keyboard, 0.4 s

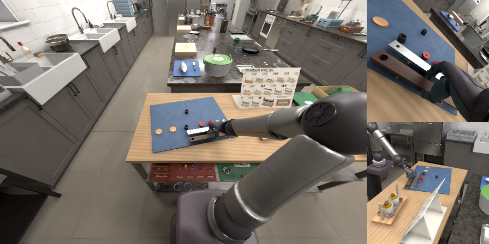R 189 628 457, 0 100 1, -21 -1 98, 31, tips 15 24 124, 23 70 125, 6 70 125, -10 40 66, -22 39 60. Base. Head 0 48. Camera 1511, 0 74 67, 100 0 0

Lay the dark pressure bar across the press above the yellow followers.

> x18 thumb 1 10 -3 index 0 -4 -1 middle 0 -4 -2 ring 0 1 -1 little 0 0 -2
